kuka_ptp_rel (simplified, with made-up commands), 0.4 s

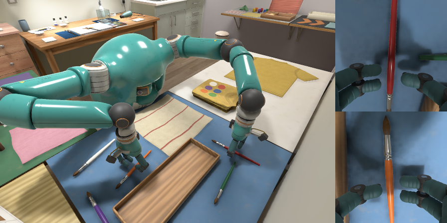R joints 127 103 -95 134 -82 77 45, 393 -302 19, 1 0 -100, -98 -21 -1, 23, tips 0 -21 129, 12 19 130, -12 19 130. L joints 132 34 -97 63 -70 80 -31, 616 13 15, 0 0 -100, 10 -100 0, 26, tips 0 22 130, 12 -21 130, -12 -21 130. Torso joints 309. Base. Camera 751 -491 576, -54 56 -63, 72 69 -1

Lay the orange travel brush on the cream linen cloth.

R: PTP_REL {A1 -2.04, A2 -0.55, A3 -0.85, A4 0.16, A5 -2.20, A6 -2.06, A7 0.49}
R: GRIP(23.0)
L: PTP_REL {A1 -1.25, A2 -0.43, A3 -0.26, A4 -0.19, A5 -0.69, A6 -1.11, A7 -0.49}
L: GRIP(25.7)
